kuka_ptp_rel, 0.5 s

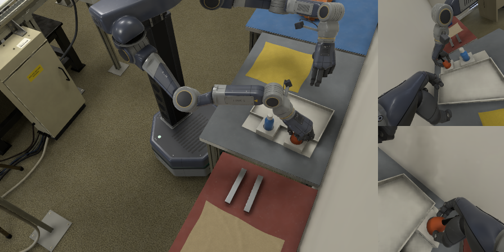R joints -5 75 -58 38 46 -60 16, 697 50 64, 0 0 -100, 92 39 0, 33, tips 14 22 124, 24 69 125, 6 70 125, -10 43 56, -22 42 51. L joints 44 78 -58 65 87 -83 -38, 603 247 162, 0 -1 -100, -59 81 0, 59, tips 15 -10 124, 24 -84 125, 6 -84 125, -10 -40 65, -22 -39 59. Torso joints 503. Base. Camera 991 -594 1135, -48 29 -82, 66 74 -13

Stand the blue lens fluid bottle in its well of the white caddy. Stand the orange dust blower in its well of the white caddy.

R: PTP_REL {A1 -0.06, A2 -0.06, A3 0.00, A4 -0.11, A5 -0.03, A6 0.11, A7 -0.01}
R: GRIP(37.8)
R: SET_thumb({thumb_x 0.4, thumb_y -12.6, thumb_z 2.4})
R: SET_index({index_x 0.7, index_y 6.2, index_z 0.5})
R: SET_middle({middle_x -0.5, middle_y 7.7, middle_z 2.2})
L: GRIP(59.2)
